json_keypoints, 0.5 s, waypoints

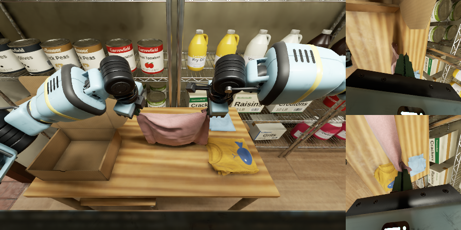R 480 -139 1097, 40 -3 -92, 92 -1 40, 2. L 480 140 1095, 40 4 -92, 89 -27 38, 2. Base. Head 0 44. Camera 105 0 1439, 72 0 -69, 0 -100 0
{"right": {"points": [432.4, -135.3, 1206.8, 469.8, -139.1, 1092.3, 490.1, -139.3, 1101.1]}, "left": {"points": [432.3, 135.3, 1204.4, 490.0, 136.8, 1098.7, 470.7, 142.6, 1090.5]}, "base": [0.0, 0.0, 0.000], "head": [0.001, 0.768]}

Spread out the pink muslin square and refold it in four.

{"right": {"points": [400.0, -136.8, 1197.0, 424.1, -139.6, 1078.8, 448.1, -139.7, 1086.3]}, "left": {"points": [399.8, 137.0, 1194.5, 447.4, 137.2, 1083.6, 424.0, 143.9, 1076.5]}, "base": [-0.1, 0.0, 0.000]}
